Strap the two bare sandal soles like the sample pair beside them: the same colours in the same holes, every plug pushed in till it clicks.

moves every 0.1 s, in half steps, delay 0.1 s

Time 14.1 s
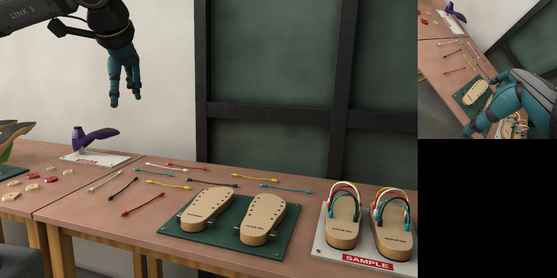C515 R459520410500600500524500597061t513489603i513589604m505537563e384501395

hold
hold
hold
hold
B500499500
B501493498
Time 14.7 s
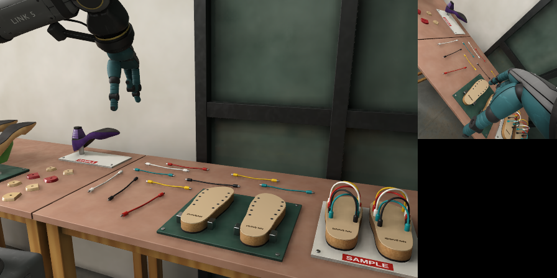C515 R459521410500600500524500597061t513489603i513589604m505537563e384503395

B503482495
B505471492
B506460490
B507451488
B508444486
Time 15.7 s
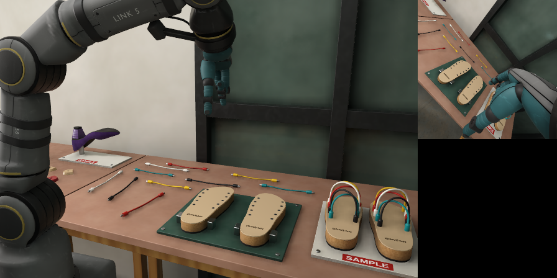C515 R505521398500600500531500595061t513489603i513589604m505537563e429503389

B509439484
B508445486
B507453488
B506462490
B505472493
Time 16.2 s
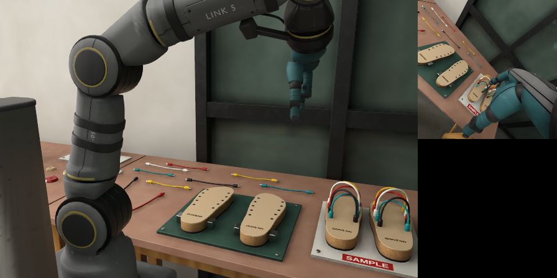C515 R539521386500600500537500593061t513489603i513589604m505537563e464503381

B503483496
hold
hold
hold
hold
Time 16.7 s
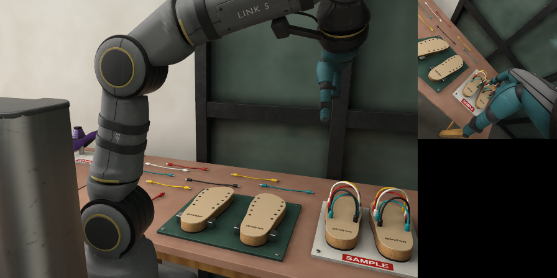C515 R545521384500600500538500593061t513489603i513589604m505537563e469503380

hold
hold
R505510521500494503500t500501500i500499500
R513522545499488508500t500506501i500494501
R523542578497480517500t500510499i499489497
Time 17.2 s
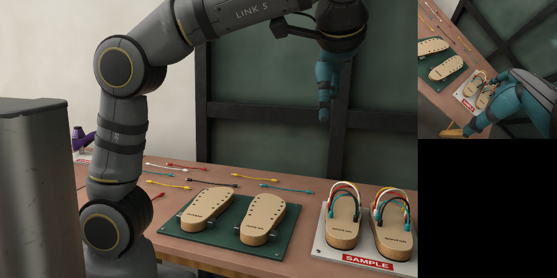C515 R545521384500600500537500593060t513490603i513588604m505537563e469503380

R528556601494476522500t500512494i500485489
R528568616491476524500t500513488i500487487
R526572620488480524500t500511488i501490490
R521576619484484522500t501511492i501490496
R517576617480488520500t501511496i501490499
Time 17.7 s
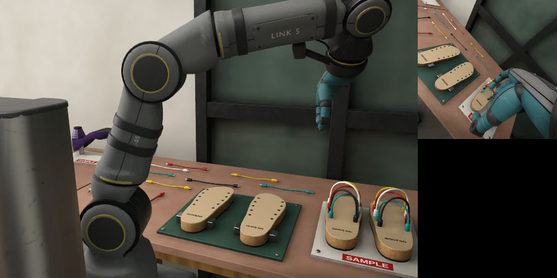C515 R549534405485599493521510597033t513507594i513569593m505537563e479506383

R514578617476490515500t501510499
R513578615476494511500t500510499i500495500
R510578614474496505500t500503500i500498499
R507576614476498501500t500506497i502490495m501500498
R504576614476502495500t500496500i500498500m501500500
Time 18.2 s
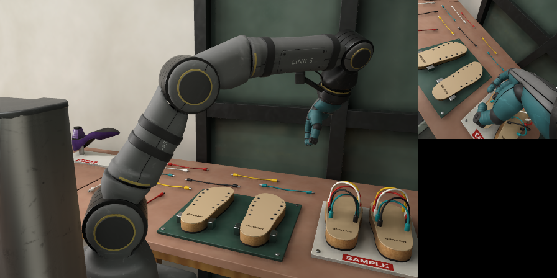C515 R552551429475593475512529595014t514521591i514558592m505537562e490512392

R503576615477504489500t500501500
R502576618481504484500t501505499i501496500m499500500
R499576620483506480500t502517493i503485492m500500497
R497576621491506477500t500501500i500501500m500500501
R497574621495508474500t500496502m500500501
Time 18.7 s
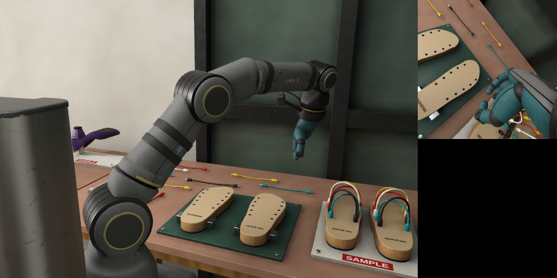C515 R552567454481589460517543588003t515527588i516549589m505537561e495519405

R495572621501508472500i498510505
R495568621507508470500
R492566620513506471500
R489564620520506473500
R483564622525506474500
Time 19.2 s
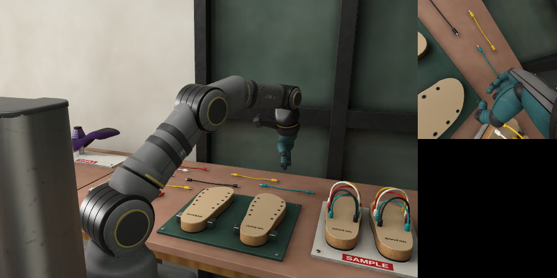C515 R551585484499593462532536588010t515524590i515556592m505537562e493528421

R480562621531506475500
R475560618533504478500
R473556612537502483500
R476546592533502488500
R481534569526502491500
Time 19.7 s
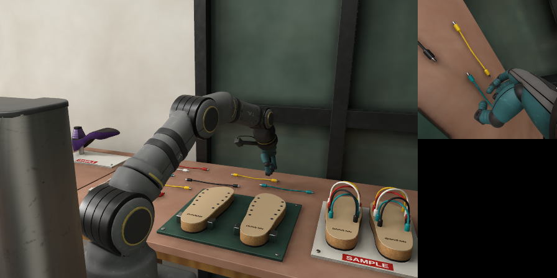C515 R546597508512597481538513592010t515524590i514556592m505537562e490533429

R490518540515500494500
R497506517508500497500
hold
hold
hold
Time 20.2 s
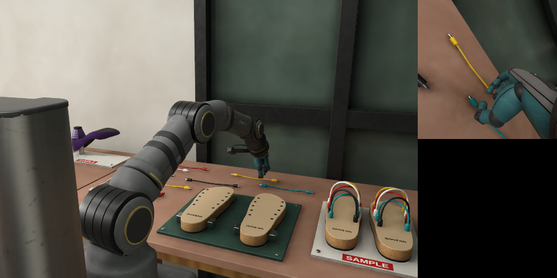C515 R544602518516598493539500592010t515524590i514556592m505537562e488536432

hold
hold
R502516499
R505532496
R506544495
R506542495t500503500i500497500
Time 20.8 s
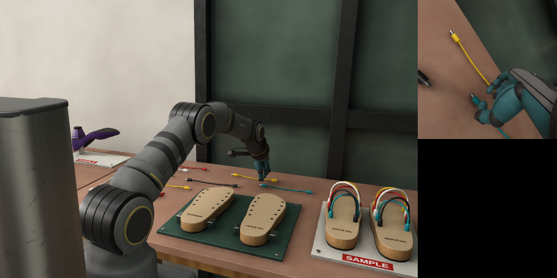C515 R545606517516598493539500592010t515524590i514556592m505537562e489537432

R505536496t500505500i501495500
R503526498i501495500
R503514498i501495500
Ri500495500
Rt500501500i500495500
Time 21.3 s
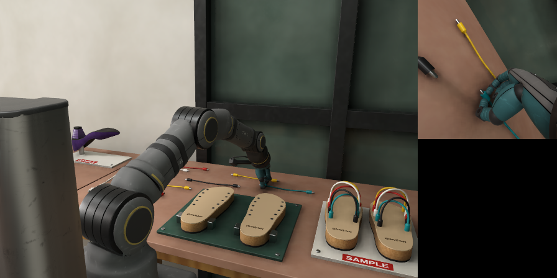C515 R545611517516598493539500592002t515528590i516550591m505537562e490539433

Rt500499499i500498499
Rt501506496i501494496m500500498
Rt501511493i502490493m500500497
Rt501513493i502489493
R500500500t502513494i503487494m500500497
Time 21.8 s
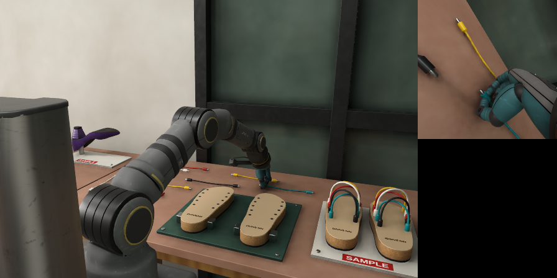C515 R545612517516598493539500592000t515529589i516547590m505537560e490539433

R500492500
R500484500t502512495i502487493m500500497
R500472500t501511495i502489493
R500464500t501506497i501493496m500500497
R500470500t501504498i501495497
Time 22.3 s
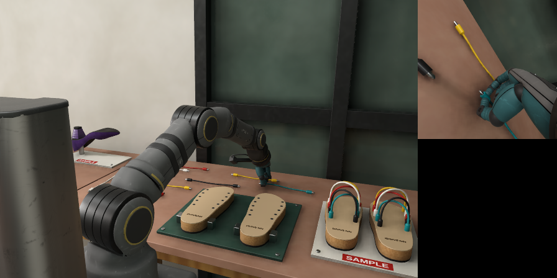C515 R545608517516598493539500592000t514530589i516547591m505537556e490538432

Rm500500498
Rm500501498
hold
hold
R498482501
R497462500
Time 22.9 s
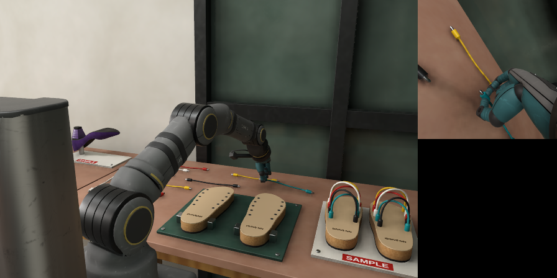C515 R545606517516598493539500592001t515529589i516547591m505538553e489537432

R494430502
R494408502
R492394503
R490390503
R481396501
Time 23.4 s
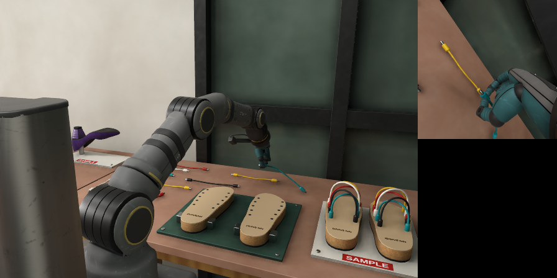C515 R544591517516598493539500592001t515529589i516547591m505538553e488533430

R466406495
R438428486
R409452478
R387468471
R379474467
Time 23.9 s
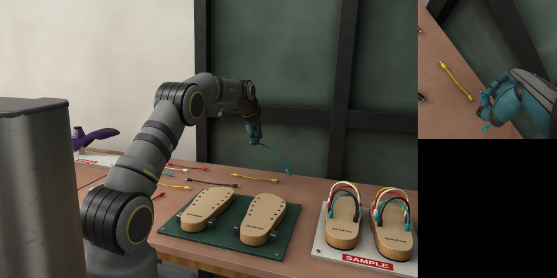C515 R532572515516598493539500592001t515529589i516547591m505538553e478520423

R376476467t501507498i501493496
R376478467t501508497i501492495
R375478468t502510496i502490494
R376478467t502511495i503489493
R376482467t502512494i503488492
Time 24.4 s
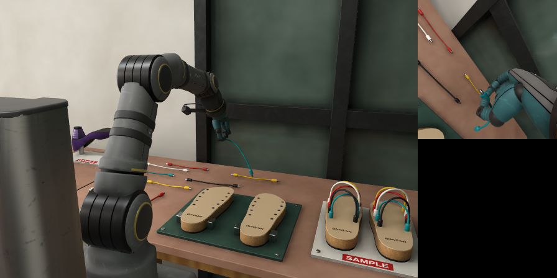C515 R504567508516598493539500592001t515529590i516547591m505538553e464508410

R377488469t501513493i503487491
R376496470t501511495i503489493
R376500470t501509496i502490494
R376506470t501508497i502492495
R377510469t501507497i502493495
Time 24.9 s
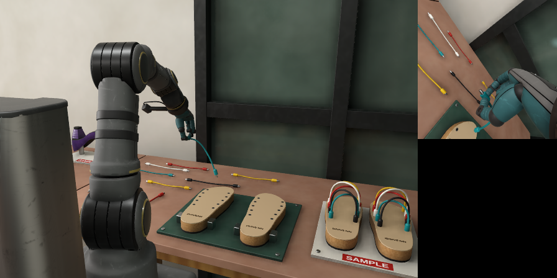C515 R480565501516598493539500592000t515529589i516547591m505538553e458505402

R377514469t500505498i500494496
R377516469
R376516467
R376516467t501506498i502493496
R376516467
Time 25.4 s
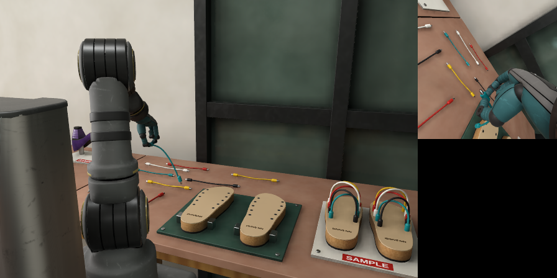C515 R449569493516598493539500592001t515529590i516547591m505538553e454504397

R377516469t501507497i501492495
R377514469t501506498i500493496
R379516470t501505498i501494496
R383520472t501507498i502493496
R391530476t501508496i502492495
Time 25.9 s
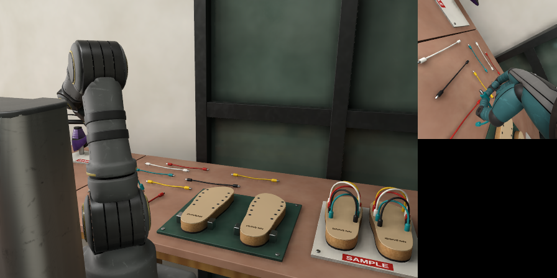C515 R422572486516598493539500592001t515528590i516547591m505538553e448505401

R412550488t501510496i501490494
R434572501t501511494i501489492
R451588511t501512494i500488492
R459596515t502513493i501487491
R462598516
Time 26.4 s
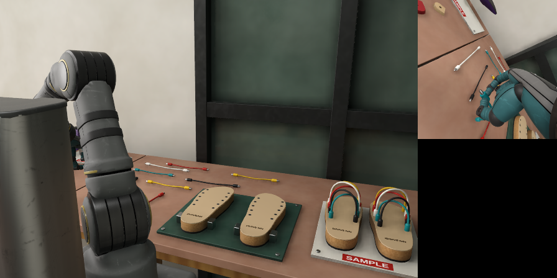C515 R405586484516598493539500592000t515529590i516547591m505538553e439511411

R463598517t502513494
R465592516
R466584515
R472564513
R477544512t501510496i502490494
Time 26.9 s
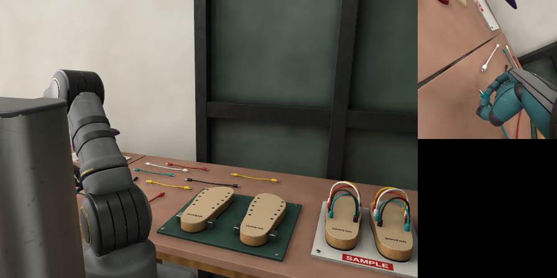C515 R396607488516598493539500592000t515529590i516547591m505538553e430521420

R486524508t500503499i500496498
R492510503t500499500i500501500
R498502501t500499500
Rt500498500i500502500
Rt500498499i500502499
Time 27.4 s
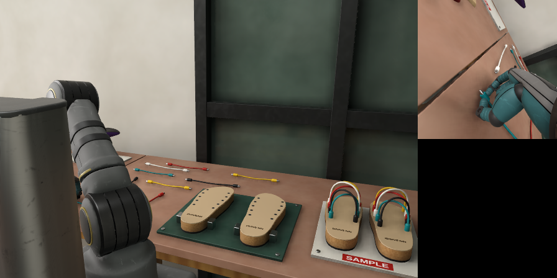C515 R394611489516598493539500592003t515528590i515548592m505538553e428524422

R500496500t500495500i499507500m500500501
R500480500t499495500i499507500m500499505
R502464499t499497501m500500505
R503454500i500502500m500500505
R503456500m500500505
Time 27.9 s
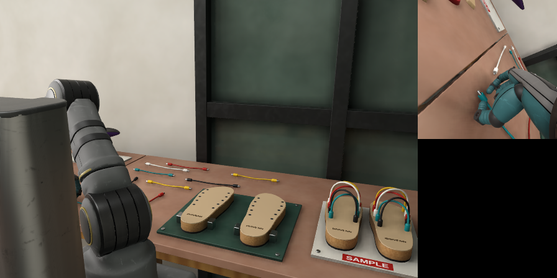C515 R393609489516598493539500592011t515523590i515556591m505537557e429523421

R501470502
R503484500
Rm500500501
Rm500500501
hold
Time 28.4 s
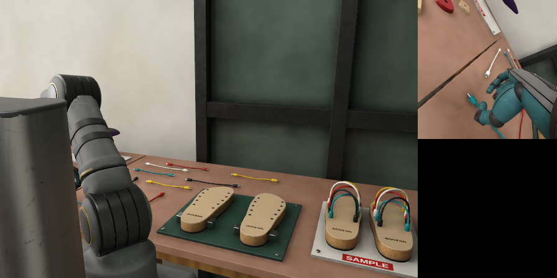C515 R394603489516598493539500592011t514523591i515556591m505537562e430521420

hold
hold
hold
R503498500
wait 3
R506498498 B501502500
R508498494 B501504500
R511500492 B502506499
R513500488 B502507499
R517500485 B503509499
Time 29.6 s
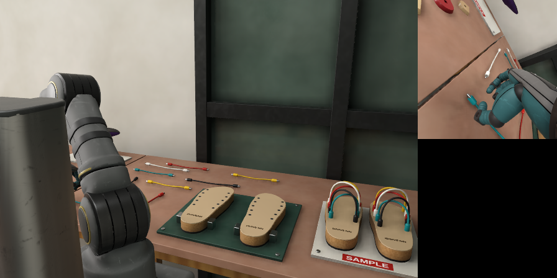C515 R393603489516598493539500592011t514523591i515556591m505537562e430520420

R519498481 B504510499
R520498480 B505512499
R523500478 B505513499
R525500477 B505514499
R527498473 B505515498
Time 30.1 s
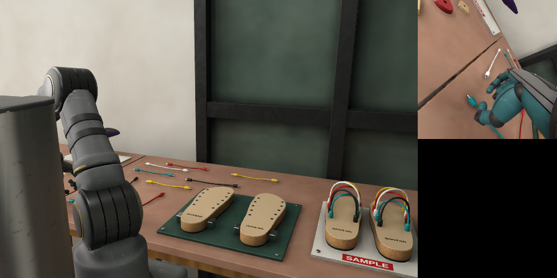C515 R393603490516598493539500592011t514523591i515556591m505537562e428516421

R529498471500498500500 B505515498
R529498471 B505515498
R529500471 B505516499
R528500474 B506516499
R525500474 B506515499
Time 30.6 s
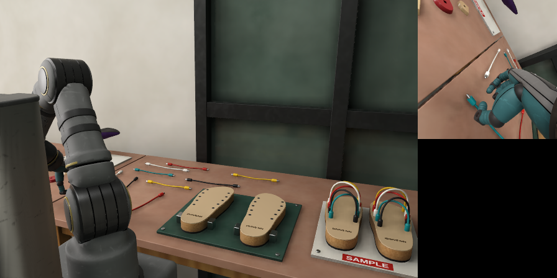C515 R393603489516598493539500592011t514523591i515556591m505537562e426512422

R528498474 B505514498
R527498475 B504514498
R523498478 B504513499
R520498480 B504511499
R521498482 B504510499
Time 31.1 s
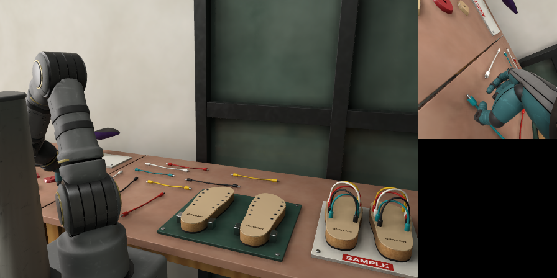C515 R393603490516598493540500592011t514523591i515556591m505537562e423509423

R518498484 B503508499
R513500488 B502507499
R510500490 B502505500
hold
R506500498
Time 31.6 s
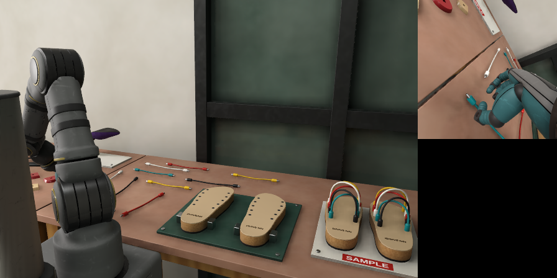C515 R394603489516598493540500592011t514523591i515556591m505537562e422508423

R504498499
hold
hold
hold
R516500511497500502500
R532500523494498505500
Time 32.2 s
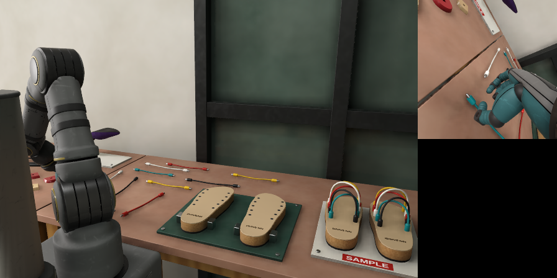C515 R394603489516598493540500592011t514523591i515556591m505537562e422507423

R554498537489498508500
R569498543487498512500
R574498547487498519500
R572500544488498524500
R566500539489500528500
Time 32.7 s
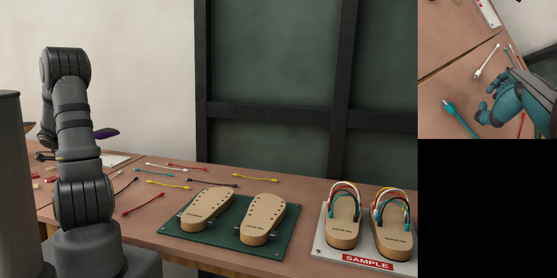C515 R406603497507598484538512592011t514523591i515556591m505537562e428507425

R559500533491500529500
R554498530495502531500
R550500528498502531500
R546500526502504533500
R543500525504504532500
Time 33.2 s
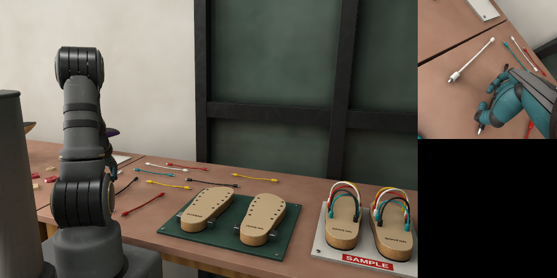C515 R417603504485597479535525590011t514523591i515556591m505537562e435507427

R542500526507504532500
R541500525508504531500
R541500525511506532500
R539500523513506531500
R541500525514508529500
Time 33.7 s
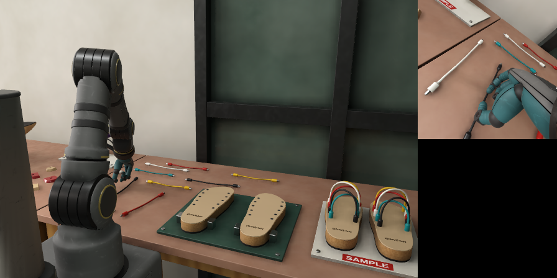C515 R425603510462591485531528591011t514523591i515556591m505537562e444508429

R541502525516508528500
R542502526519508526500
R543502525522508526500
R548502524523510525500
R552502524525512524500
